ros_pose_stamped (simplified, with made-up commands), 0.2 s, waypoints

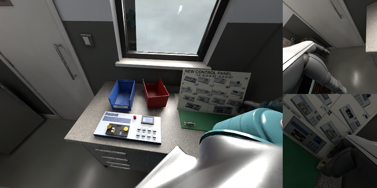R 19 -812 52, 0 0 -100, 66 -75 0, 17, tips 15 24 124, 15 70 126, 7 43 74. L 419 320 352, 0 0 -100, -100 0 0, 96, tips 15 12 123, 21 -106 124, 4 -106 125. Base. Head -37 41. Camera 104 -50 566, 60 -45 -66, -60 -80 0
right_pose: {position: {x: 0.0192, y: -0.8119, z: 0.0520}, orientation: {x: 0.936, y: 0.351, z: 0.000, w: 0.000}}
right_gripper: {position: 0.0171}
right_thumb: {thumb_x: 0.0150, thumb_y: 0.0244, thumb_z: 0.1244}
right_index: {index_x: 0.0153, index_y: 0.0696, index_z: 0.1257}
right_middle: {middle_x: 0.0066, middle_y: 0.0433, middle_z: 0.0742}
left_pose: {position: {x: 0.4193, y: 0.3201, z: 0.3517}, orientation: {x: 0.707, y: -0.707, z: 0.000, w: 0.000}}
left_gripper: {position: 0.0960}
left_thumb: {thumb_x: 0.0152, thumb_y: 0.0120, thumb_z: 0.1231}
left_index: {index_x: 0.0212, index_y: -0.1057, index_z: 0.1242}
left_middle: {middle_x: 0.0041, middle_y: -0.1062, middle_z: 0.1253}
base: {forward: 0.0000, left: 0.0000, turn_left: 0.000}
head: {pan: -0.643, tilt: 0.719}

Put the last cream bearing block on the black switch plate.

right_pose: {position: {x: 0.0194, y: -0.8115, z: 0.0404}, orientation: {x: 0.936, y: 0.351, z: -0.001, w: 0.000}}
right_gripper: {position: 0.0169}
right_thumb: {thumb_x: 0.0151, thumb_y: 0.0251, thumb_z: 0.1245}
right_index: {index_x: 0.0152, index_y: 0.0694, index_z: 0.1257}
right_middle: {middle_x: 0.0065, middle_y: 0.0429, middle_z: 0.0739}
